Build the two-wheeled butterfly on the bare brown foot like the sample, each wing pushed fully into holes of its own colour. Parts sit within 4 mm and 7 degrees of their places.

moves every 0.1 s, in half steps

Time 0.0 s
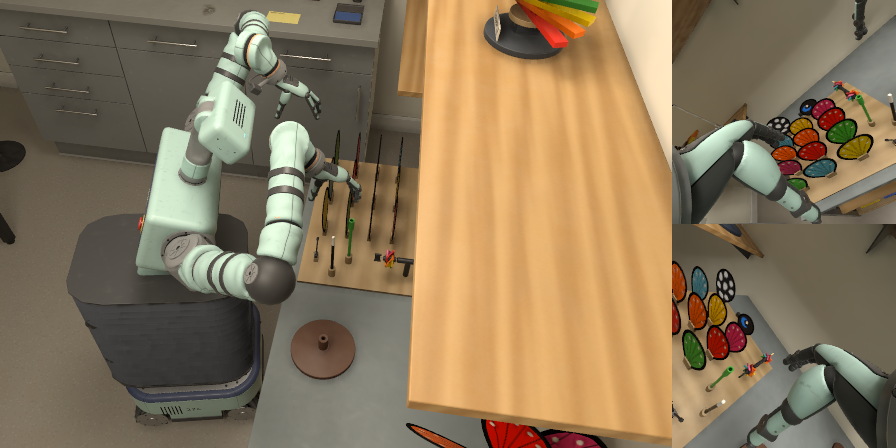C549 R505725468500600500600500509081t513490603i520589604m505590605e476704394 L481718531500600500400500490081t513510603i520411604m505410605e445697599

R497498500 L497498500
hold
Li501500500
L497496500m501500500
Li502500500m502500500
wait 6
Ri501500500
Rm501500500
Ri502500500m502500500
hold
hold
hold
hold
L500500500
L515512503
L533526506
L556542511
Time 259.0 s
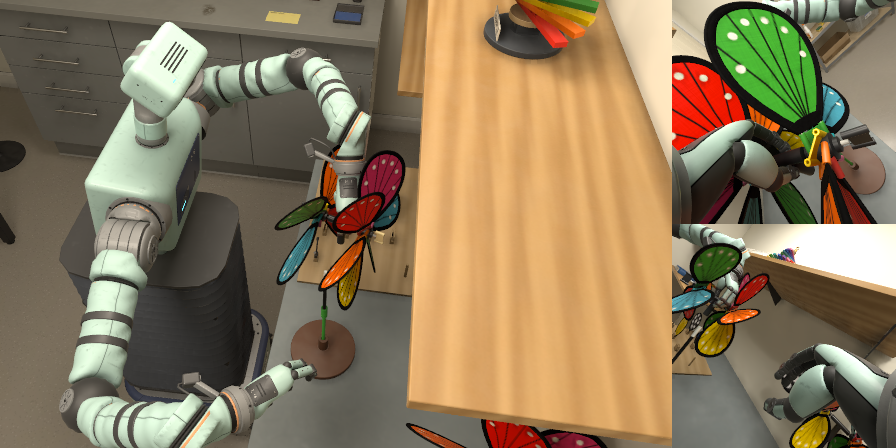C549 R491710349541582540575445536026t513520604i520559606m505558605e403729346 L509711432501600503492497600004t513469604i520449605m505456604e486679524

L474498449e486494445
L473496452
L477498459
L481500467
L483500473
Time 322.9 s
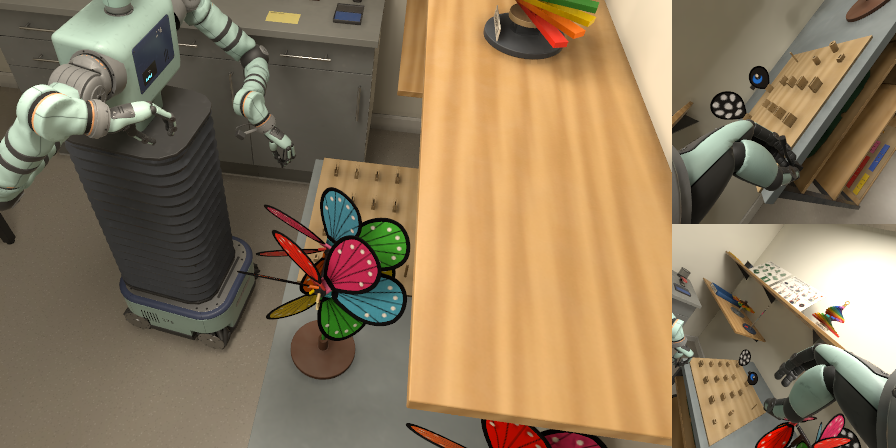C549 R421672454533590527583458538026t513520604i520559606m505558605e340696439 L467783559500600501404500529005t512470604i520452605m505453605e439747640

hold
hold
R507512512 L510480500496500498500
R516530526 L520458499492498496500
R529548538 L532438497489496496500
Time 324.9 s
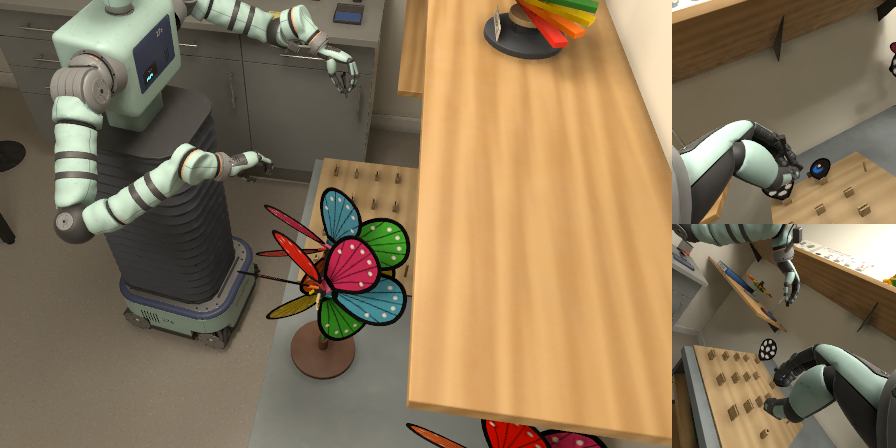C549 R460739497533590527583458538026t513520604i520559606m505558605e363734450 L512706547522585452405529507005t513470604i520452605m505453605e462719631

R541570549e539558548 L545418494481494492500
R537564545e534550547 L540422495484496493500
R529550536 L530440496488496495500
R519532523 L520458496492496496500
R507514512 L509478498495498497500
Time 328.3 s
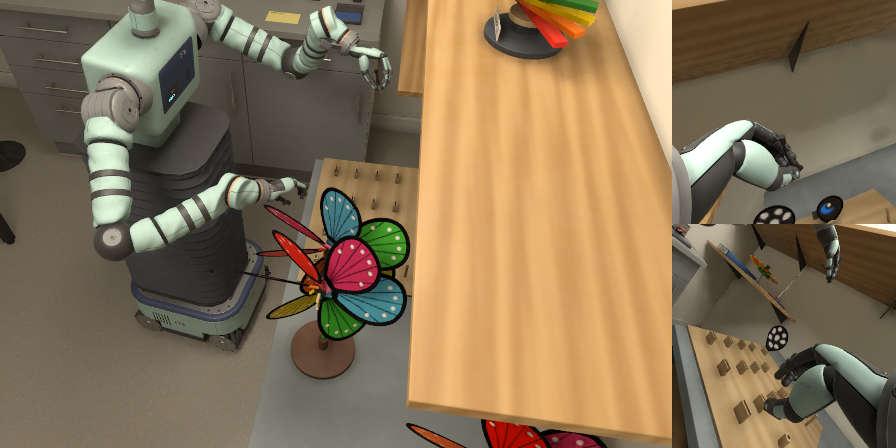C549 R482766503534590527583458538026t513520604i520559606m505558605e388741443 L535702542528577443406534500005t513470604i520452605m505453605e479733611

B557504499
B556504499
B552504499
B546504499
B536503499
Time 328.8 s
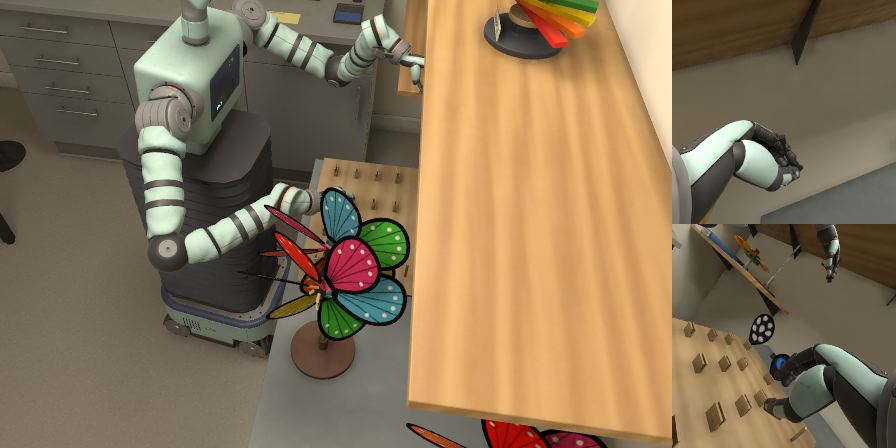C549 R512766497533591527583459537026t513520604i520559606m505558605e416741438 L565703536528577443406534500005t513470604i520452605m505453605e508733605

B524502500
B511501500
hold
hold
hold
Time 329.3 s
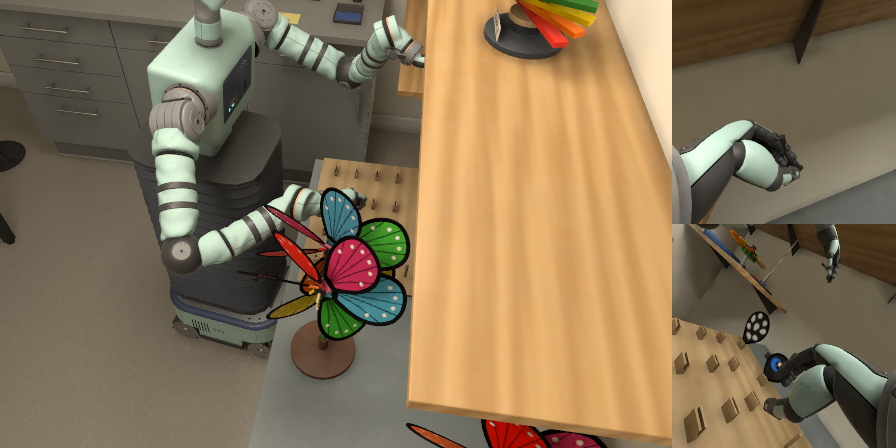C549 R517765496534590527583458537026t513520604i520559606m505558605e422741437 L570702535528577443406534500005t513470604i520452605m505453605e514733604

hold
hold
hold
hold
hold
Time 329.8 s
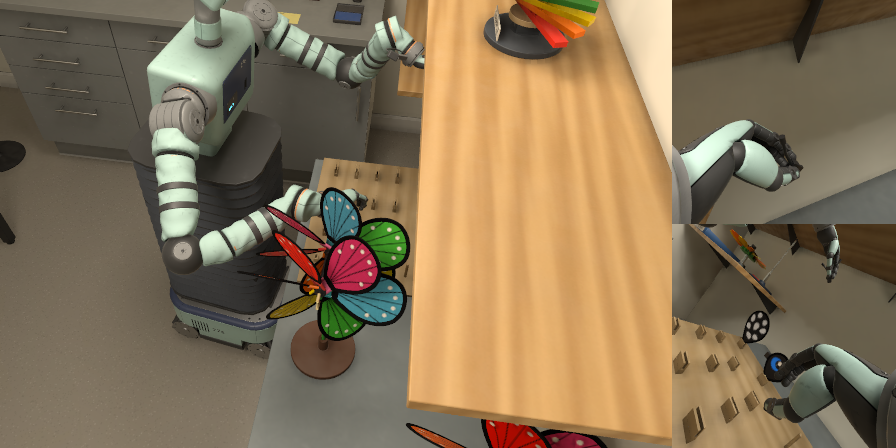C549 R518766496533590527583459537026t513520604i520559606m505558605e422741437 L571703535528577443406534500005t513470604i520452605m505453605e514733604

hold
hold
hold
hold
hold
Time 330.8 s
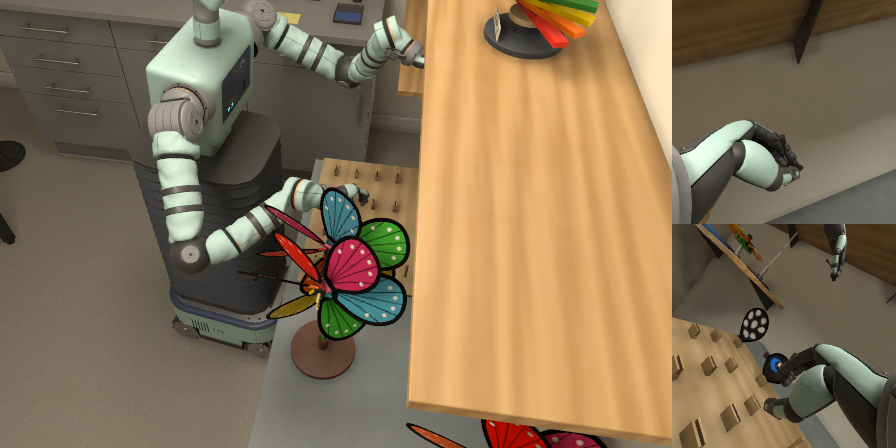C549 R520768503537590521585458530026t513520604i520559606m505558605e425752445 L571702535528577443406534500005t513470604i520452605m505453605e514733604

R531510573491532495500
R542506567490534498500
R560496544492532506500
R576488517496528514500
R584482486500522518500
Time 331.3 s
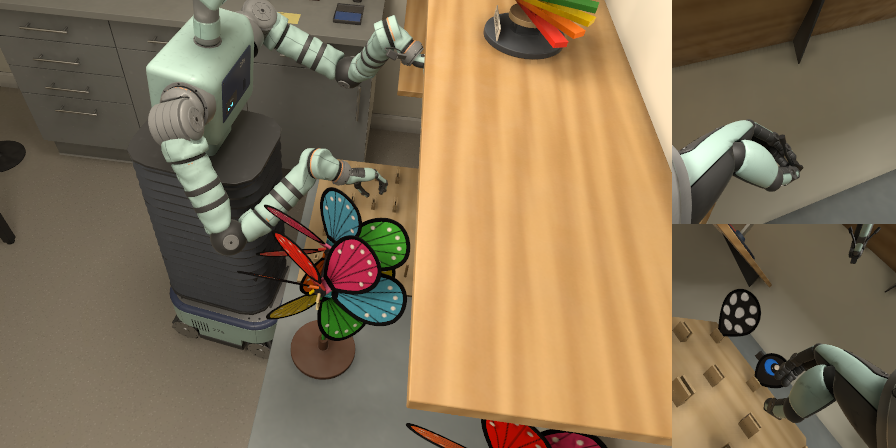C549 R535769515538593503592462507026t513520604i520559606m505558605e443766472 L571702535528577443406534500005t513470604i520452605m505453605e514733604

R587476465501516523500
R587472465502514527500
R585468477502512527500
R581466504500512528500
R574472527498512530500e595412546
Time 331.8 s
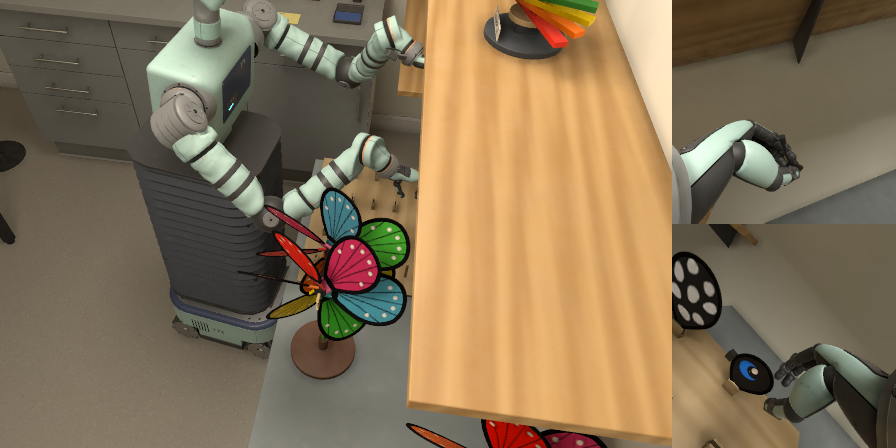C549 R556763509516599501599484494026t513520604i520559606m505558605e468752481 L571702535528577443406534500005t513470604i520452605m505453605e514733604

R565496535498510523500e578412532
R557522528500506513500e553426524
R541530515e532452520
R525524505500502500500e517476517
R511514501
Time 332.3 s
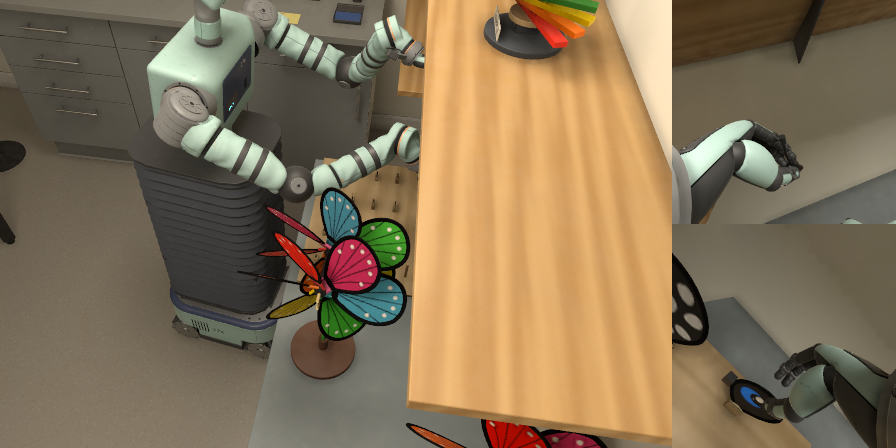C549 R572767516501600500599499488026t513520604i520559606m505558605e481736488 L571702535528577443406534500005t513470604i520452605m505453605e514733604

hold
hold
hold
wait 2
R496498498
hold
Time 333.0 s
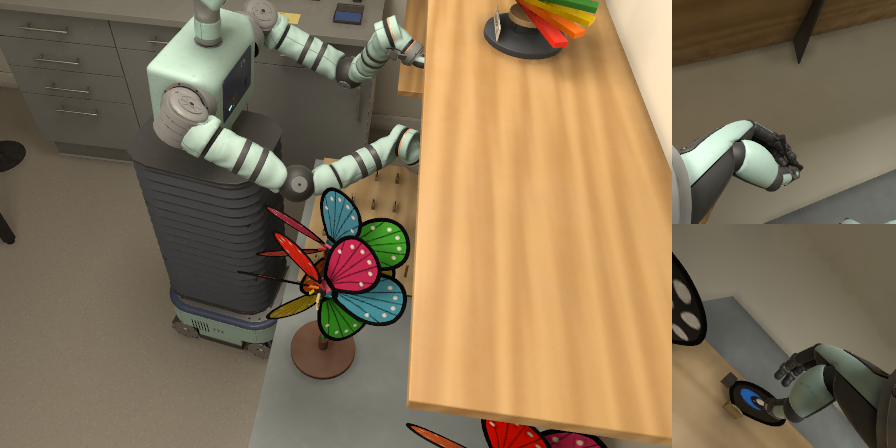C549 R573768516501600500599499487026t513520604i520559606m505558605e482736488 L571702535528577443406534500005t513470604i520452605m505453605e514733604

hold
hold
R496518501t500505500i500494500m500496500
R496542501
R497556500t500505500i500494499m500496500
R497562500t500504500i500494499m500496500
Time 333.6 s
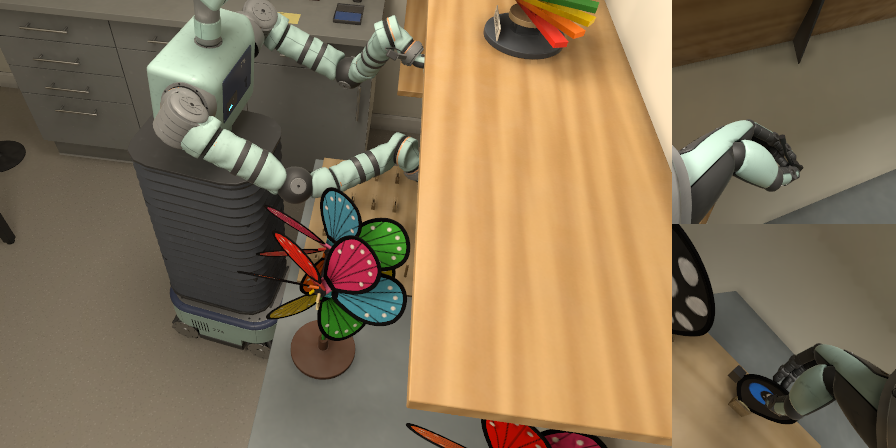C549 R572777516501600500599499488017t513525604i520553605m505555605e480738489 L571702535528577443406534500005t513470604i520452605m505453605e514733604

R496550498t500504500i500495500m500496500
R496530501t500504500m500496500
R496512501t500504500i500496500m500496500
R497502500t500504500i500495500m500496500
Rt500504500i500495500m500496500
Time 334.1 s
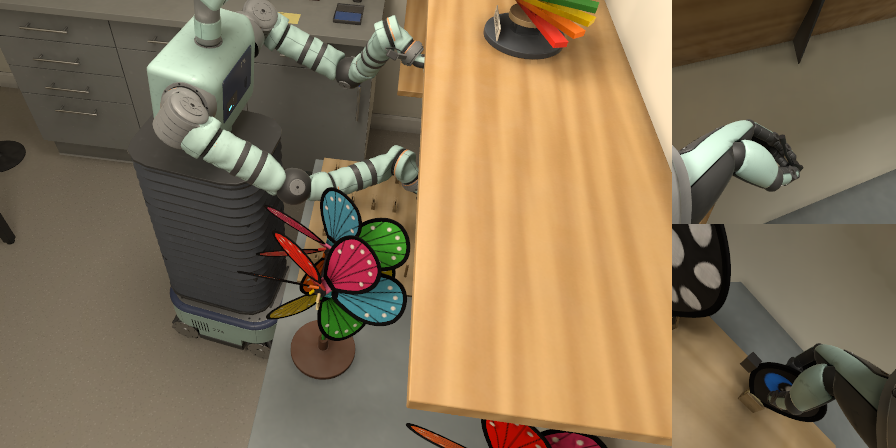C549 R572785516501600500599499487005t513530604i520546605m505549605e479740491 L571702535528577443406534500005t513470604i520452605m505453605e514733604

Rt500504500i500495500m500495500
Rt500499500i500500499m500495500
Rt500501500i499499499m500497500
Rt502523489i496487494m499491494
Rt506542472i493477488m498482487
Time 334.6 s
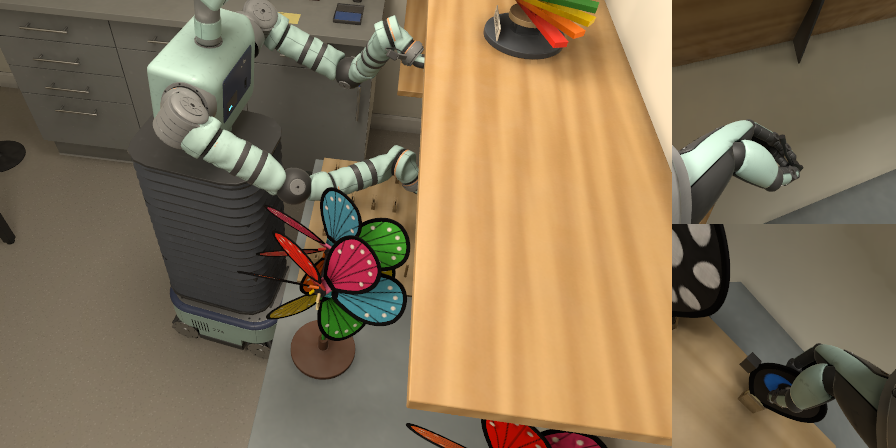C549 R572785516501600500599499487000t513532604i520544605m505544605e479740491 L571702535528577443406534500005t513470604i520452605m505453605e514733604

Rt510549455i491470481m497476480
R494490499t510547456 L497498500
R494482499t510547457 L497502497
R497476500 L497504497
R497470500 L497502497
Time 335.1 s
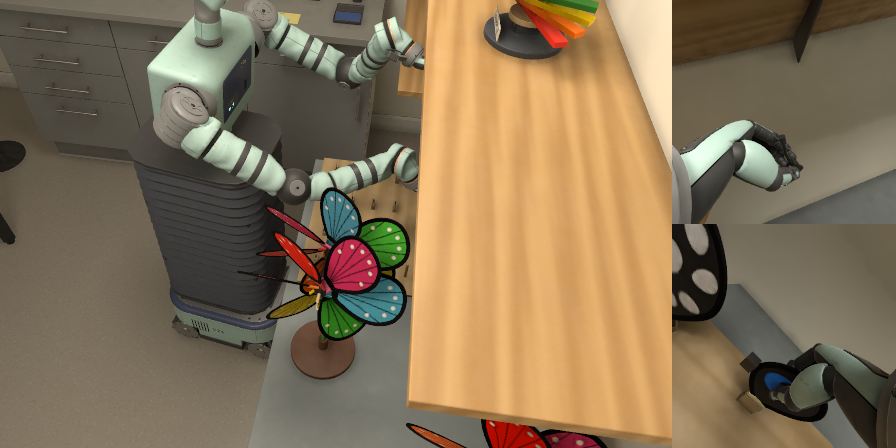C549 R572783516501600500599499487000t513534604i520543606m505544604e479740490 L571703535528577443406534500005t513470604i520452605m505453605e514734604

R494462499 L497502497
R496456501 L497504497
R497442500504498499500 L499504498
R500430497510496497500 L499504498
R502432493518494493500 L499504496
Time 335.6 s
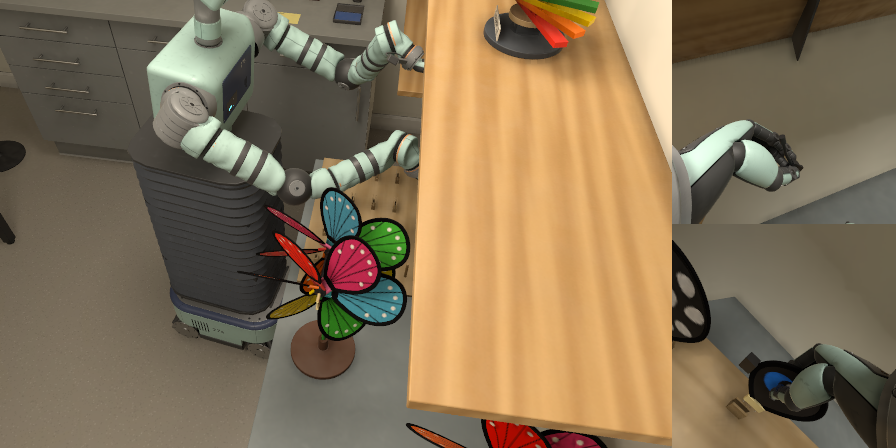C549 R572769516503600504599498489000t513534604i520543606m505544604e480738487 L572705534528577443406534500005t513470604i520452605m505453605e514734604

R506442492525492490500 L499504496
R507452489531492487500e495494468 L499504496
R507456489534490488500 L499504493
R508456491533490486500 L499504493
R508460491531490487500 L501504494
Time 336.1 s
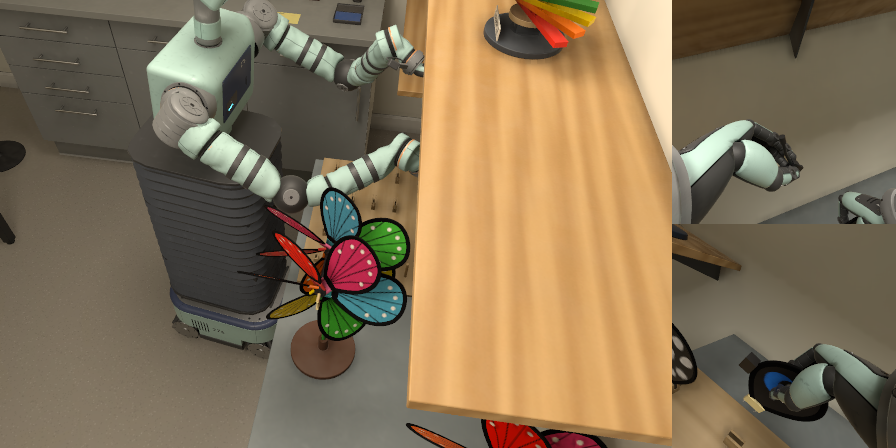C549 R575756514512594532599489495000t513534604i520543606m505544604e478737480 L572707532528577443406534500005t513470604i520452605m505453605e513735603

R508460491531490487500 L501506494
R508460491533492486500 L501506494
R508460491533490486500 L501506494
R509460492531490487500 L501506494
R508460494531490487500 L501504494
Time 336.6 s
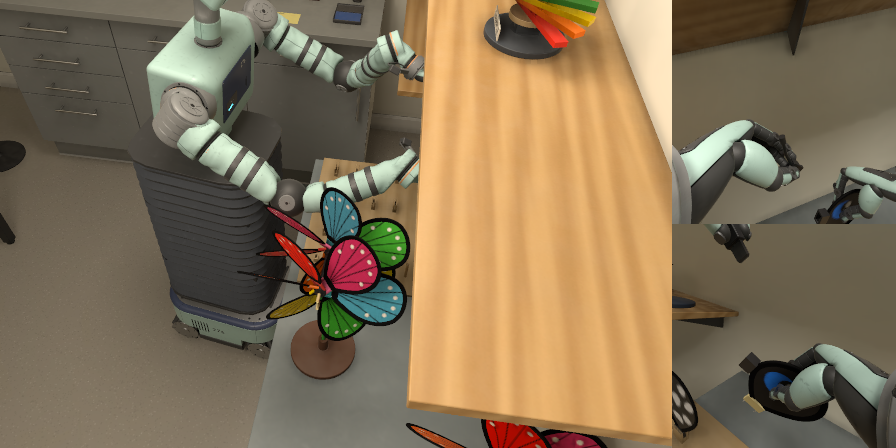C549 R579745513518578560597477500000t513534604i520543606m505544604e478737477 L573710530528577443406534500005t513470604i520452605m505453605e513736603

R508460494533492486500 L499504496
R508462494531492487500 L499504496
R508466494528492490500 L500504497
R505472496522494492500 L500502497
R502480499515496493500 L500502497
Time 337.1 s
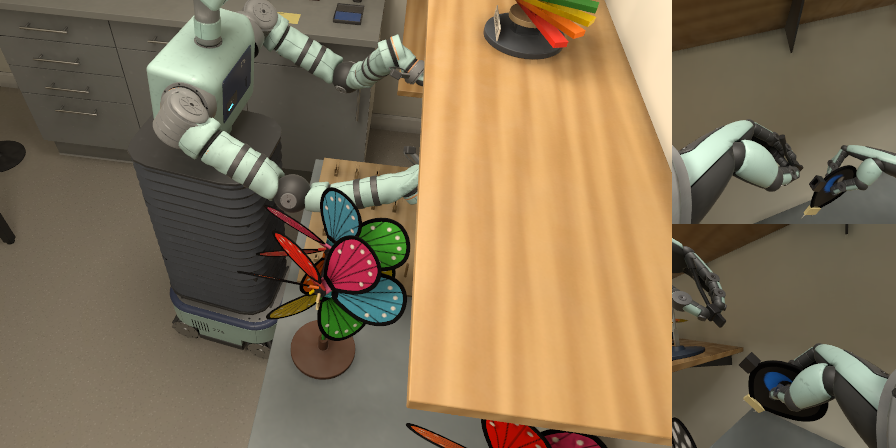C549 R582736511520557580595467500000t513534604i520543606m505544604e480734479 L574712529528577443406534500005t513470604i520452605m505453605e512736602

R500488500507498496500m497477482 L499504496
L499504496
L500502497
L500502497
hold
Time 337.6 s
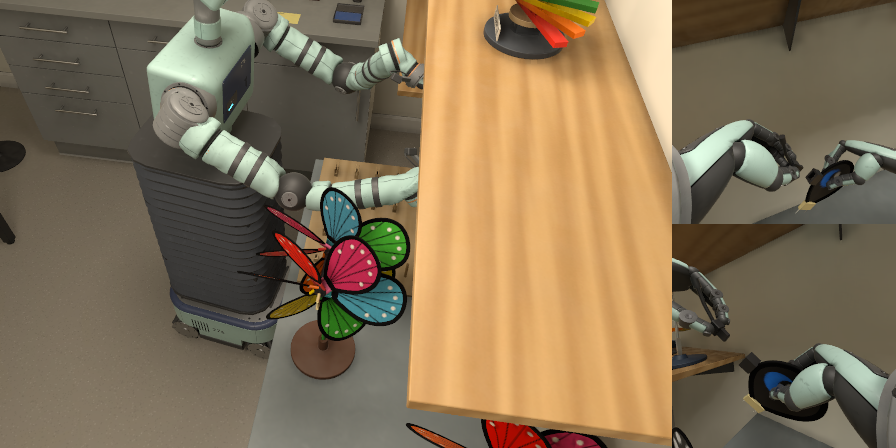C549 R582734511520554582594466499000t514534604i520543606m505544604e480734480 L575713527528577443406534500005t513470604i520452605m505453605e512737602

L497498500
Lt500493498
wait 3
R496496501
hold
L496496501
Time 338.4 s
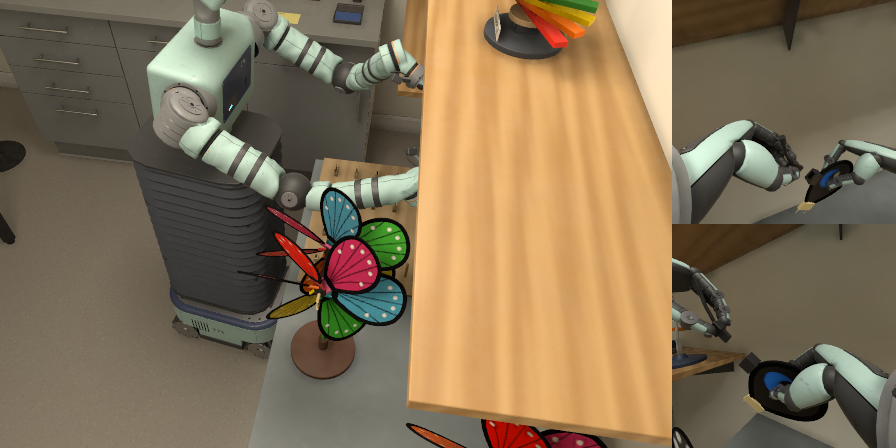C549 R582734511520554582594466499000t514534604i520543606m505544604e480734480 L575714527528577443406534500005t512470604i520452605m505453605e512737602

hold
hold
hold
L500504497497502497500
L503512495496504495500
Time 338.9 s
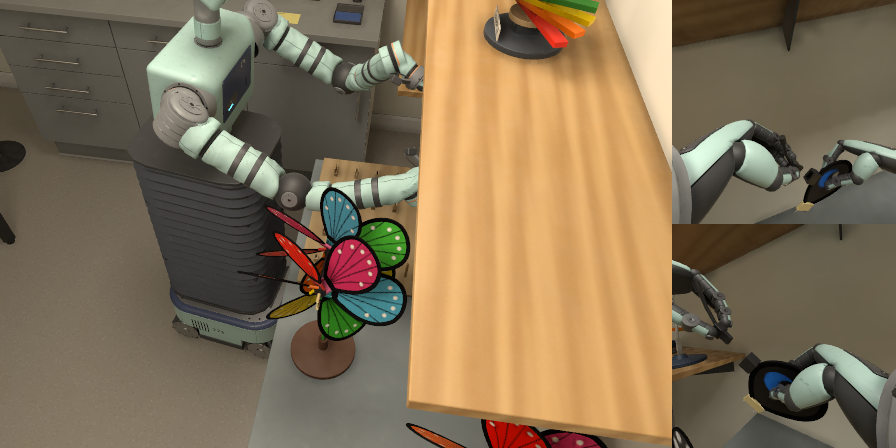C549 R582734511520554582594466499000t514534604i520543606m505544604e480734480 L575715527528576441406535501005t512470604i520452605m505453605e512737602

L503514495495504497500
L502512496496504498500
L501510494
L502508493
L501504494
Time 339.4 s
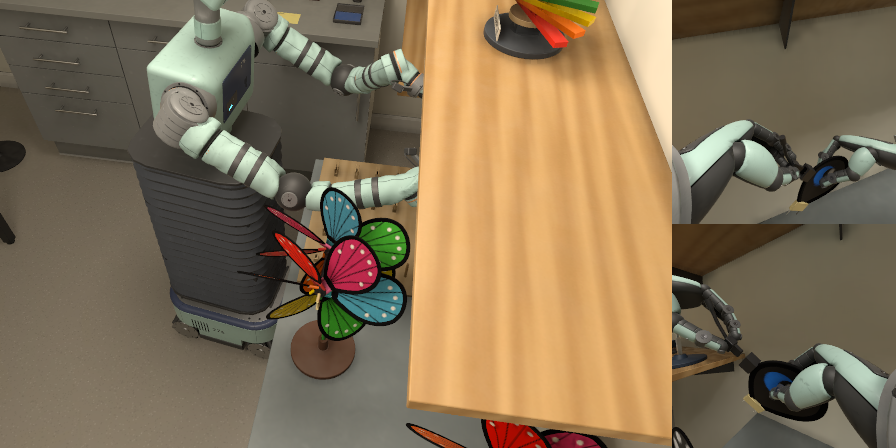C549 R582734511520554582594466499000t514534604i520543606m505544604e480734480 L576718525527575439407536502005t512470604i520452605m505453605e511739603

Rt509546458i490471480m497477483
hold
hold
hold
L498498501498496501500
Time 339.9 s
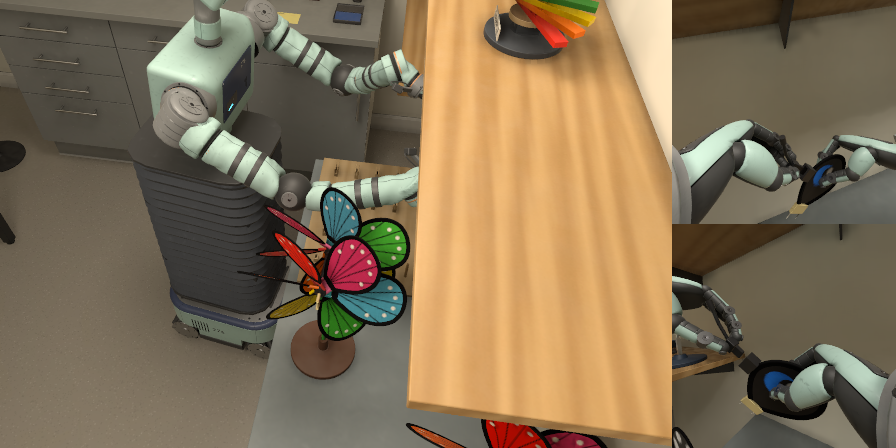C549 R582734511520554582594466499000t513534603i521543606m506544605e480734480 L576719525528575439407536502005t512470604i520452605m505453605e511739603

L500500500
L500504497500498500500
L499504496
L501504494
L501504494
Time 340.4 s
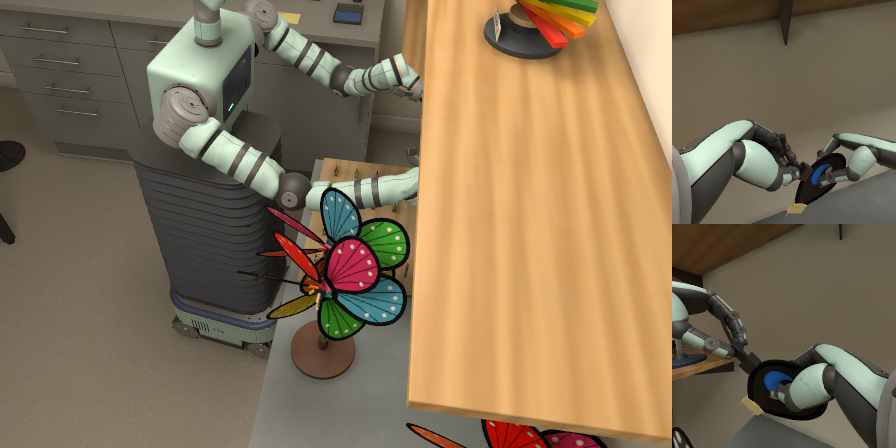C549 R582734511520554582594466499000t513535603i521543606m506544605e480734480 L577720523528574440407536500005t512470604i520452605m505453605e510740602

L499502496
L497502497
hold
L498498501
hold
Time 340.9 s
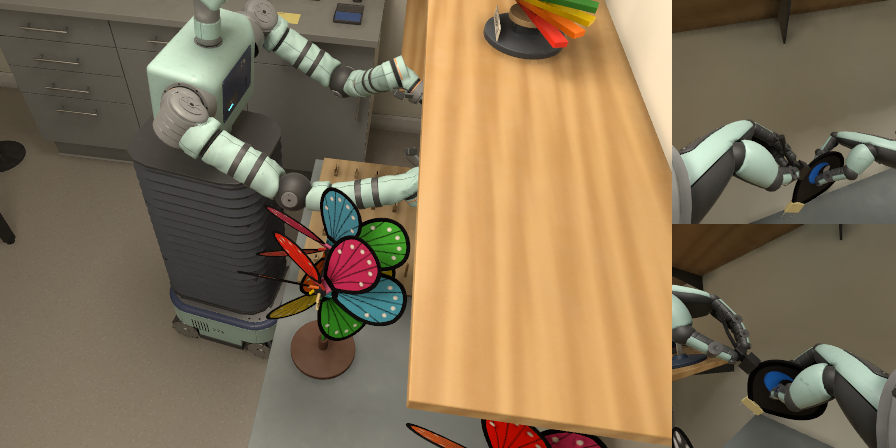C549 R582734511520554582594466499000t513535603i521543606m506544605e480734480 L577721523528574440407536500005t513470604i520452605m505453605e510740601

L498496501
Rt508544463i490472482m497477483 Lt500490497i499505499m500505498
Rt506541470i492475485m498480486 L500502497t501482493i499508497m500509496
Rt504536476i493478487m498483488 L502506493t502478491i498510496m500511495
Rt503530483i494481490m498486491 L501508492t502478490i498511495m499511494
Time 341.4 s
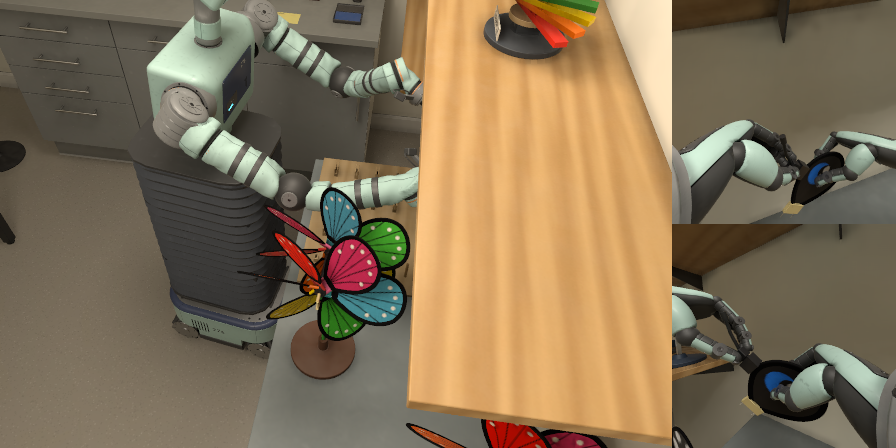C549 R582735511520554582594466499000t512534603i520544606m505544605e480734480 L578722522529574440407536500004t513470604i519453605m506454605e510740601

Rt503528485i495482491m499487492 L502510490i498510496
Rt503526487i495483492m499488493 L502512490t502478490
R495492504500498497500t503525488m499489494 L502514490m500510495
Rt503524488i496484492m500490494
Rt504524489i495485493
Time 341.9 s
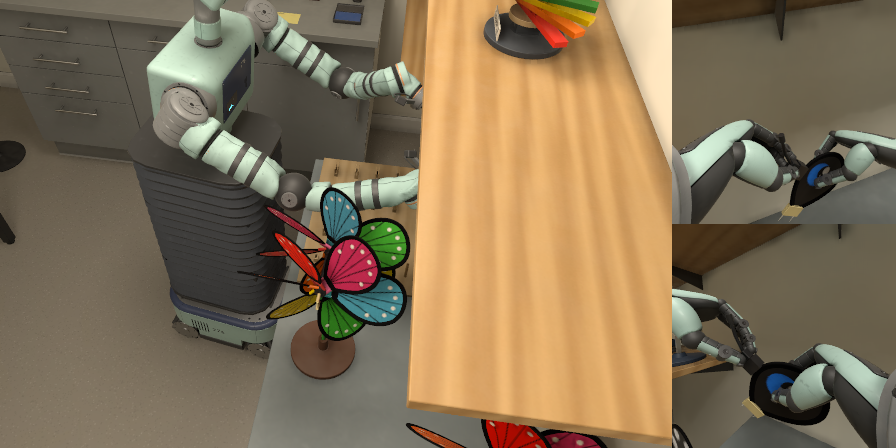C549 R582735510520554582594466500000t510533604i520544606m503544605e480734480 L578724520529574440407536500003t512469604i519453605m505454604e510740600

Rt505523490i496485493 L498500501
Rm500491495 L495494507
L494492508
Rt504522490 L494490508
L495492507
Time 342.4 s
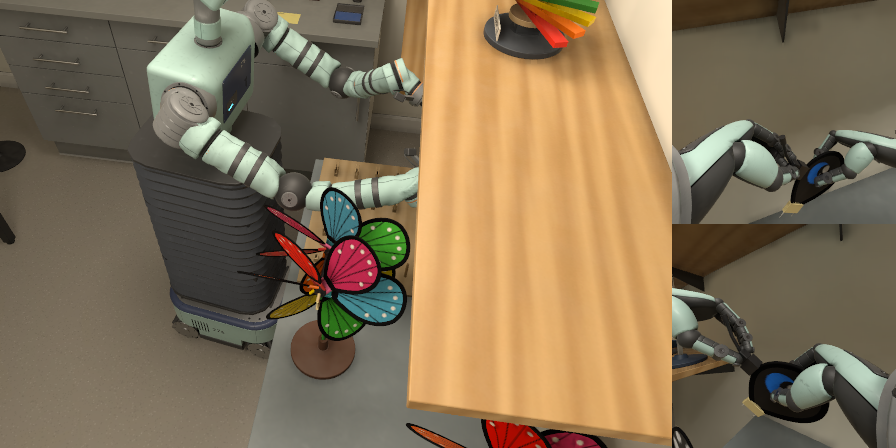C549 R582734511520554582594465500000t511533604i519544606m504544605e480734480 L577722522528574440407536500004t512469604i519453605m505454605e510740601

hold
hold
Lt501483494i499508497m500508496
L497494503t500494498i500503499m500503499
Lt500501500i500499500m500499500
L497494503t500501500
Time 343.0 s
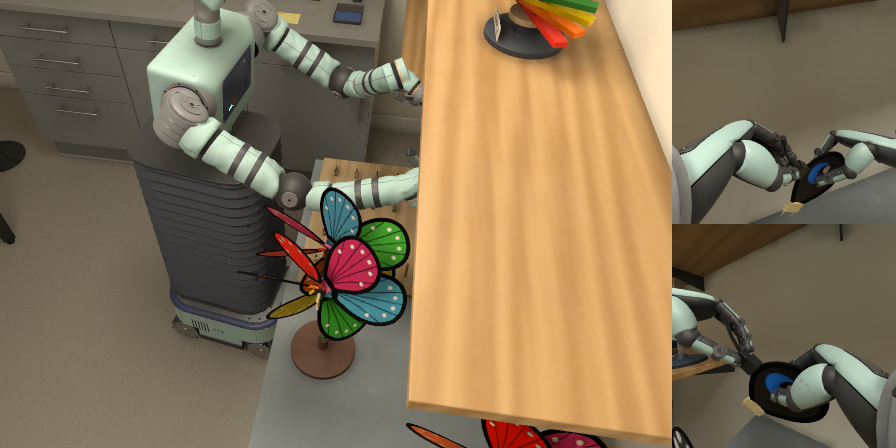C549 R582734511520554582594465500000t511533604i519544606m504544605e480734480 L577722522528574440407536500006t512471604i520452605m505453605e510740601

Lt500501500i499498500m500498500
Lt500502500i500497500m500498500
Lt500505500i500494500m500493500
Lt500508500i501492500m500491500
Lm500492500
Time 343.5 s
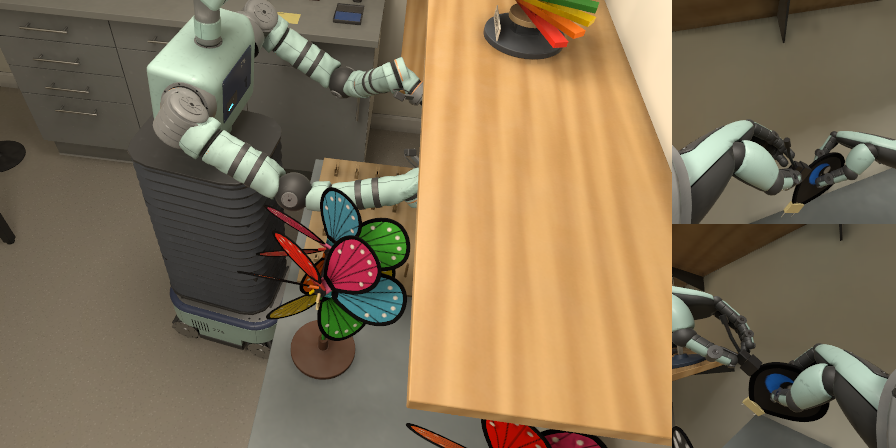C549 R582735511520554582594465500000t510533604i519544606m504545605e480734480 L577722522528574440407536500018t512476604i519446605m505446605e510740601

hold
Li500498500
hold
Rt506521490
hold
hold
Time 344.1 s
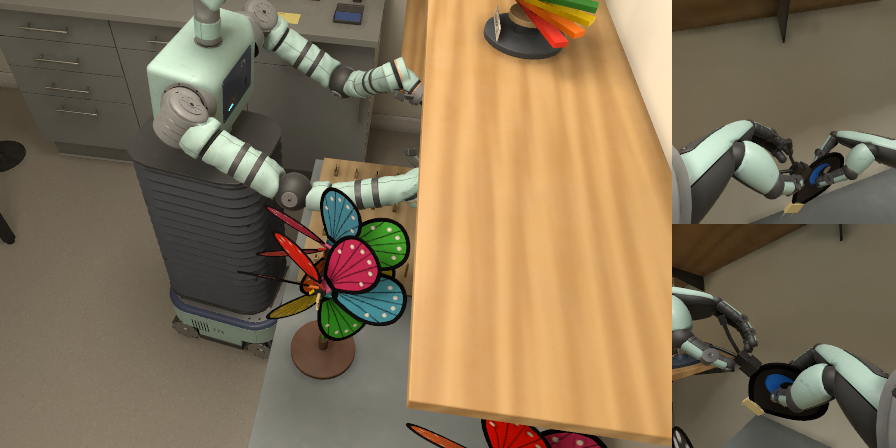C549 R582734511520554582594465500000t511533604i519544606m504545605e480734480 L577722522528574440407536500026t512480604i520442605m505442605e510740601

L497494503
L497492505
L493486511
L490480516
L488472520e507494512
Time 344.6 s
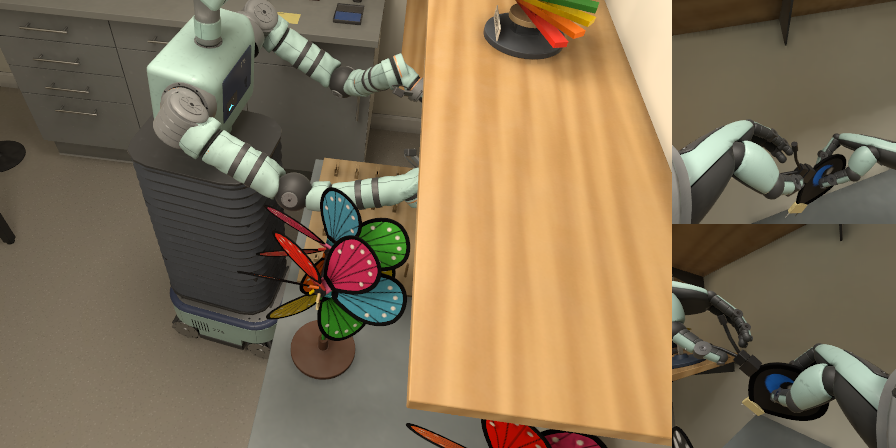C549 R582734511520554582594465500000t511533604i519544606m504545605e480734480 L577720524529574440407536500026t512480604i520442605m505442605e510740602

L485466525e509492514
L479458538e507492515
L480456548504500502500
L487488550516500507500
L496522545526500512500
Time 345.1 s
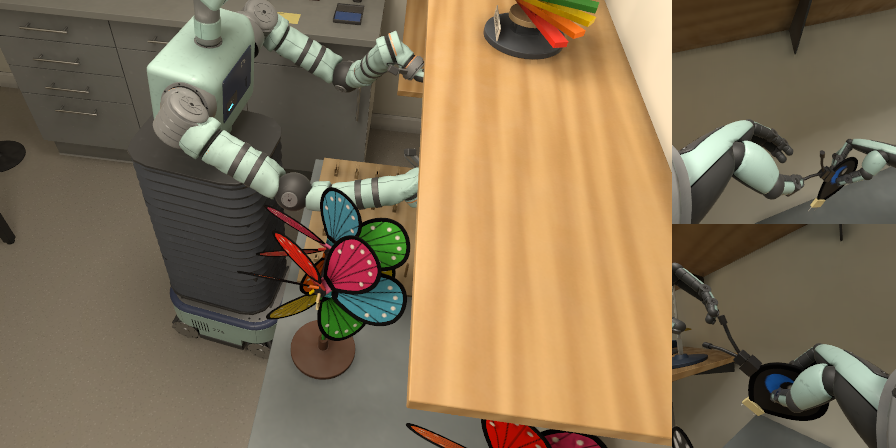C549 R582734511520554582594465500000t511533604i519544606m504545605e480734480 L573712535527578444406534502026t512480604i520442605m505442605e512738606

L504546536531500516500
L507556531533500515500
L508558529533498515500
L508558529533498515500
L507558528533500515500
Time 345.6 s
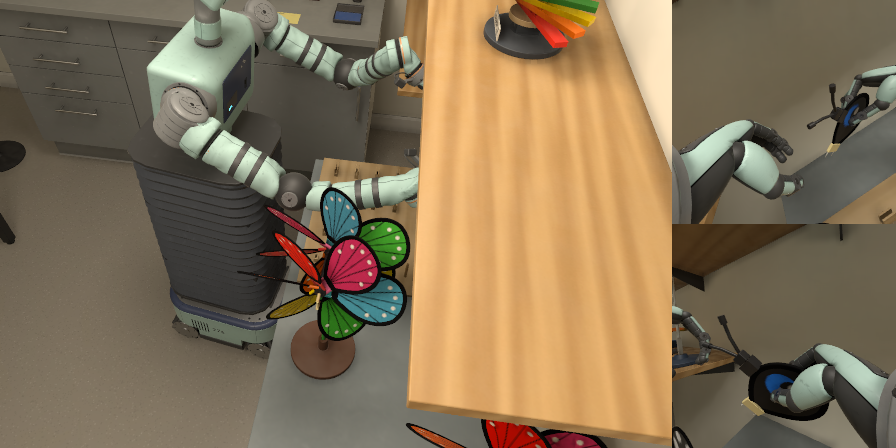C549 R582734511520554582594465500000t511533604i519544606m504545605e480734480 L575728544515594470402518509026t512480604i520442605m505442605e513738609

L508560529533500515500
L508562532530500514500
L508566535529500513500
Rt507521491 L506566539522500511500
L503562542514500507500
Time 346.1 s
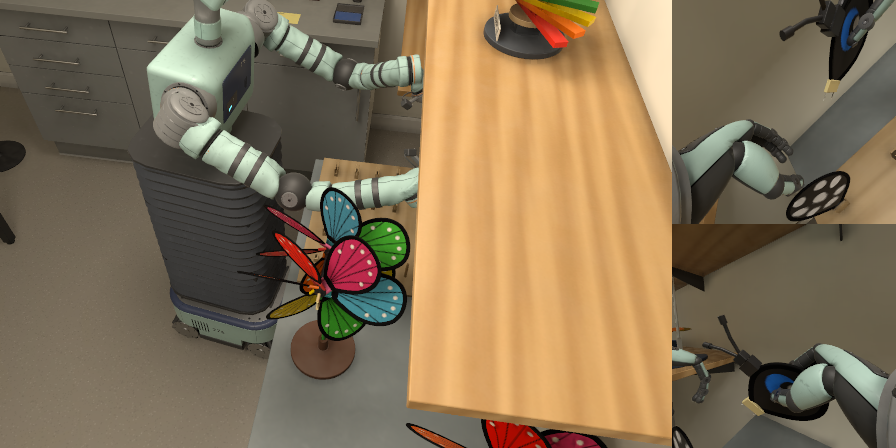C549 R582734511520554582594465500000t511533604i519544606m504545605e480734480 L577747554502600497401503512026t512480604i520442605m505442605e512739611

L501548536507500502500
L499532527e495510525
L499514514
hold
hold
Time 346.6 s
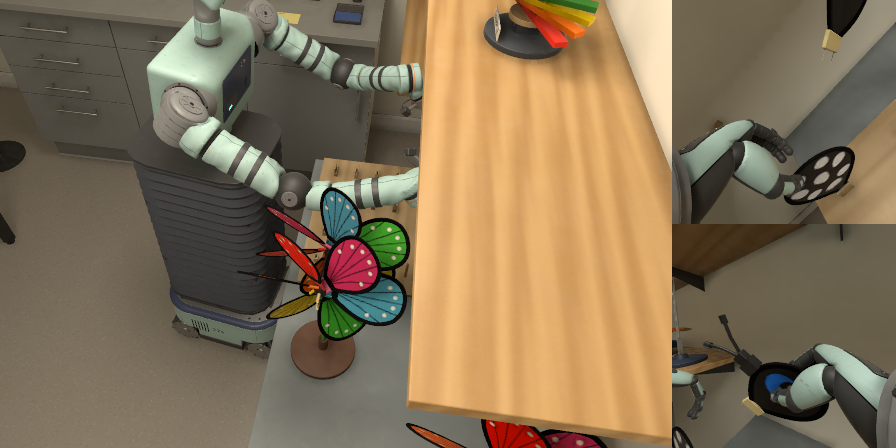C549 R582734511520554582594465500000t511533604i519544606m504545605e480734480 L578756561501600500401501512026t512480604i520442605m505442605e510742616

hold
hold
Rt507527486i496482490m500487492 L496518501t501497500i500502500m500503500
Rt510541471i493474484m500480486 L496544501t501495500i500504500m500505500
Rt512547459i491470479m498475481 L497560500m500505500
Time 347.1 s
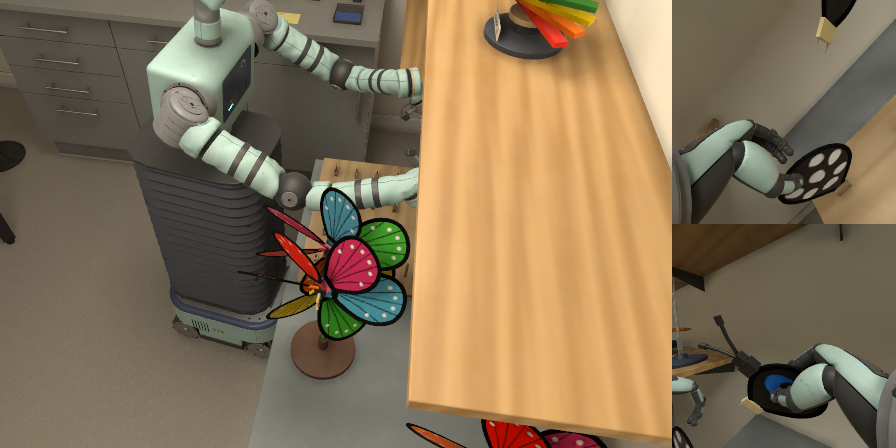C549 R582734511520554582594465500000t511533604i520542605m505544605e480734480 L577761560501600500401501512022t513478604i520443605m505444605e509744617

Rt512547458m497475480 L497564500t500496500i500504500m500505500
Rt513547458 L497550500t500496500i500504500m500505500
Rm497474479 L497530500i500504500m500505500
L497514500t500496500i500504500m500505500
Lt500496500i500504500m500505500
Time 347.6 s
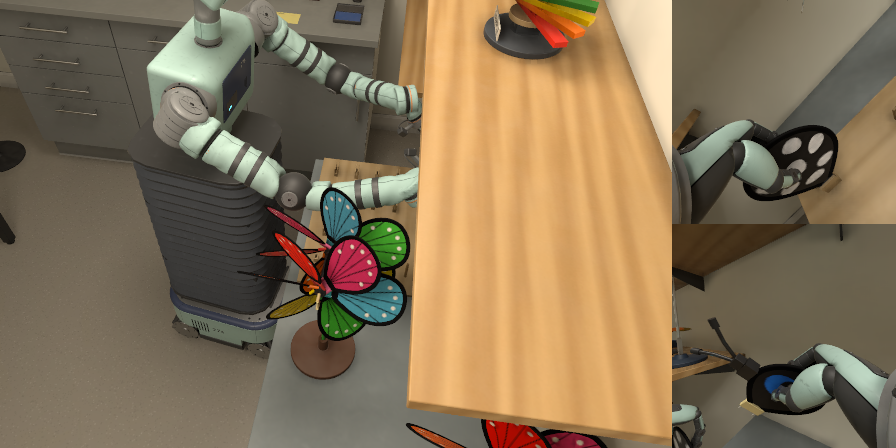C549 R582734511520554582594465500000t510534603i520542605m505545605e480734480 L577773560501600500401501512009t513472604i520449605m505452606e506748618

Lt500496500i500504500m500506500
Lt500496500i500504500m500505499
Li500504500m500502499
Lt500501500i500505500m500500499
Lt500498499i500503500m500501499
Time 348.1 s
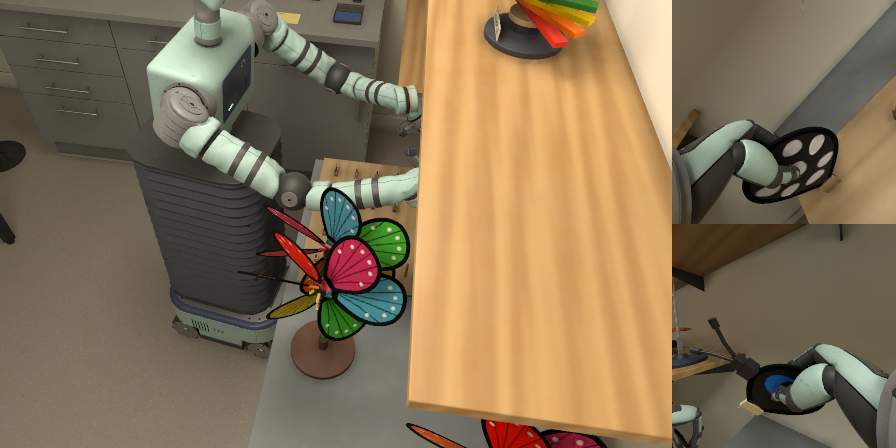C549 R582734511520554582594465500000t510534603i520542605m505545605e480734480 L577773560501600500401501512002t513470605i520455605m505455606e506748618

Lt502477490i498509496m499512494
Lt506458472i495518488m498521486
L496492501t510451456i493525482m497526479
L496484501t510453457
L497476500t510454458m497526479
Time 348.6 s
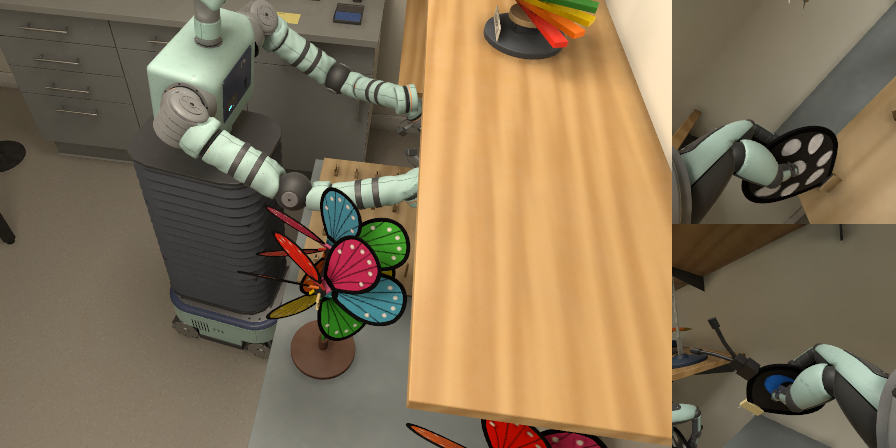C549 R582734511520554582594465500000t510534603i520542605m505545605e480734480 L577772560501600500401501512000t513466604i520457604m505457605e506748618

L497470500
L497464500
Rt514546458 L496456501
L496450501
L497450500e516478494
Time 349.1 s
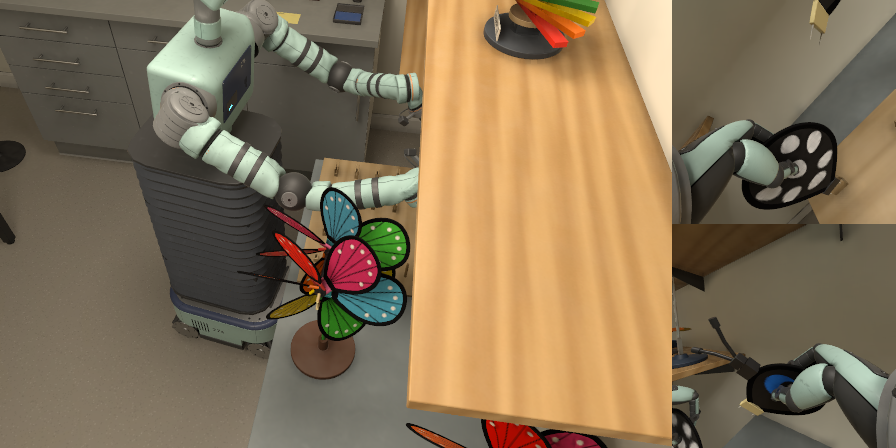C549 R582734511520554582594465500000t511534603i520542605m505545605e480734480 L577762560501600499401501512000t515466603i520456605m505458604e508745617

Rt514546458m497473478 L497458500
L498468501
L498482501t506456460i493528482m497524481
hold
hold
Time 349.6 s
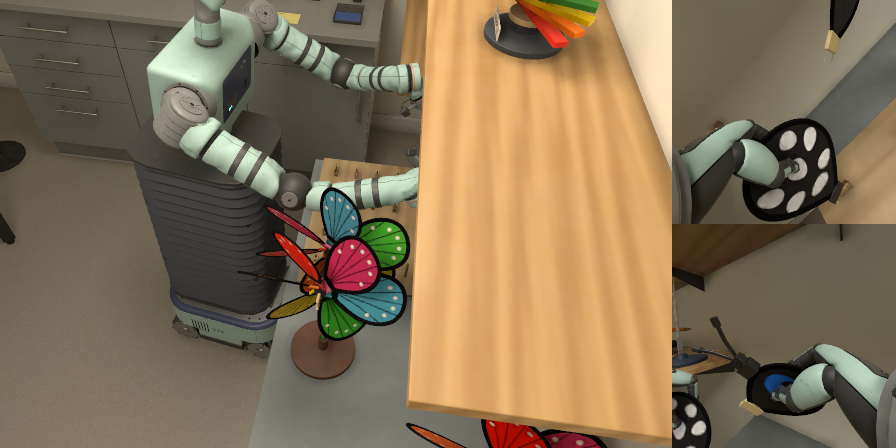C549 R582734511520554582594465500000t511534603i520542605m505545605e480734480 L577756560501600500401501512000t517465603i520454605m505459604e510743616

Lt505456461i493529480
B494499500
B483497500
B471496500
B460494499
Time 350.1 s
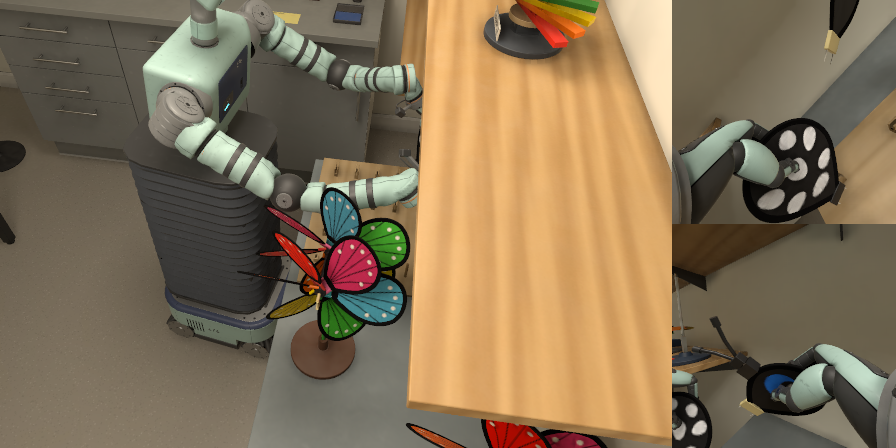C549 R577736512519554582594466500000t511534603i520542605m505545605e473735480 L572757561501600500401501512000t517465603i520454605m505459604e503743617

L486488501 B451493499
Lt504457462 B444492500
B440491500
B438490499
R500498500 B439491499
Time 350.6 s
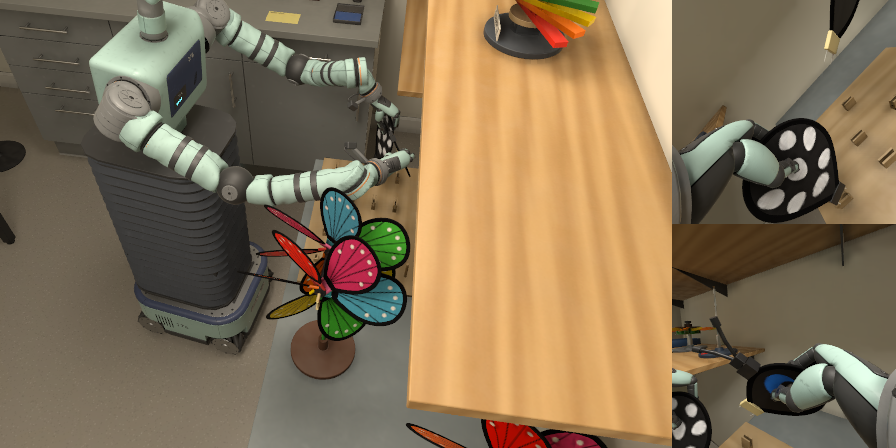C549 R544734515520554582594465500000t511534603i520542605m505545605e442734484 L539755564501600499401501513000t516465603i520454605m505459604e472743620

B442492499
B448492499
B455493500
B464495500
Lt503457463 B476496499
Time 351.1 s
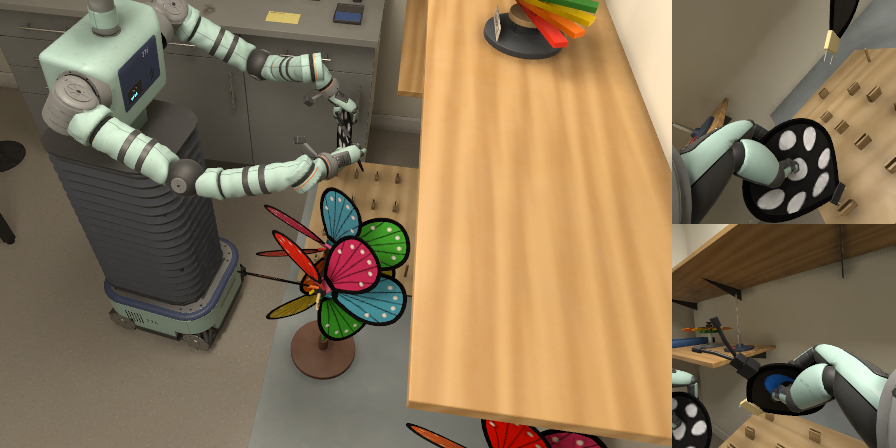C549 R516734518521554582594465499000t511534603i520542605m505545605e415734488 L511755567502600500401502513000t516465603i520454605m505459604e445742623

Rt515546458m497473477 B488498500
hold
hold
hold
hold
